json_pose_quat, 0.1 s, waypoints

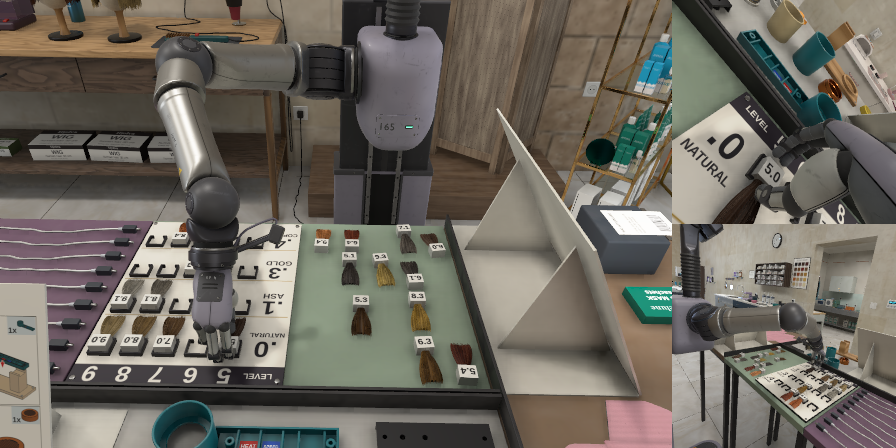R 571 -277 894, -11 1 -99, 99 -1 -11, 31, tips 12 17 105, 20 61 105, 6 61 105, -8 34 55. Base. Camera 1037 -125 1433, -82 0 -58, -1 100 1
{"arm": {"position": [0.571, -0.277, 0.894], "rotation": [0.041, -0.708, -0.704, 0.035], "gripper": 0.031, "thumb": [0.012, 0.017, 0.105], "index": [0.020, 0.061, 0.105], "middle": [0.006, 0.061, 0.105], "ring": [-0.008, 0.034, 0.055]}, "base": [0.000, 0.000, 0.000]}

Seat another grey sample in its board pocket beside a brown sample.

{"arm": {"position": [0.561, -0.268, 0.921], "rotation": [0.041, -0.706, -0.706, 0.036], "gripper": 0.034, "thumb": [0.012, 0.016, 0.105], "index": [0.020, 0.062, 0.105], "middle": [0.006, 0.063, 0.105], "ring": [-0.008, 0.034, 0.054]}}
